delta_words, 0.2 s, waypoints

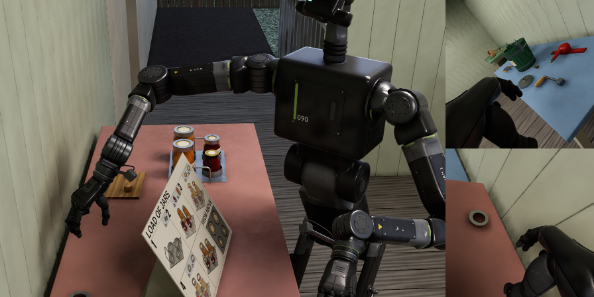R -353 900 1335, 0 100 0, -78 0 -63, 67, tips 15 6 124, 24 88 126, 7 88 126, -10 40 66, -22 39 60. L 222 893 966, -17 94 -30, 31 34 89, 77, tips 15 -1 124, 24 -93 126, 7 -93 125, -10 -40 66, -21 -39 60. Base. Camera 1026, 0 44 90, 100 -1 0

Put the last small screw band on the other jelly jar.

R right 1 tipaway 0 close 1t500500500i500500500m500500500r500500500l500500500 L right 1 tipaway 0 open 1t500500500i500500500r500500500l500500500 B534523520
